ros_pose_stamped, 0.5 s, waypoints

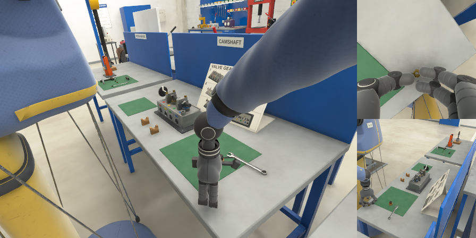R 312 -448 21, 0 0 -100, -83 -56 0, 3, tips 0 -15 159, 15 14 160, -15 9 159. Camera -11 -726 539, 56 68 -47, 74 -67 -10
pose: {position: {x: 0.3118, y: -0.4478, z: 0.0206}, orientation: {x: 0.883, y: -0.469, z: 0.000, w: 0.000}}
gripper: {position: 0.0034}
thumb: {thumb_x: 0.0000, thumb_y: -0.0146, thumb_z: 0.1587}
index: {index_x: 0.0152, index_y: 0.0139, index_z: 0.1604}
middle: {middle_x: -0.0152, middle_y: 0.0088, middle_z: 0.1593}

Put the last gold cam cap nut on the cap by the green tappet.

pose: {position: {x: 0.3789, y: -0.3343, z: 0.1003}, orientation: {x: 0.973, y: -0.231, z: -0.001, w: 0.001}}
gripper: {position: 0.0000}
thumb: {thumb_x: 0.0000, thumb_y: -0.0115, thumb_z: 0.1570}
index: {index_x: 0.0152, index_y: 0.0101, index_z: 0.1591}
middle: {middle_x: -0.0152, middle_y: 0.0090, middle_z: 0.1594}
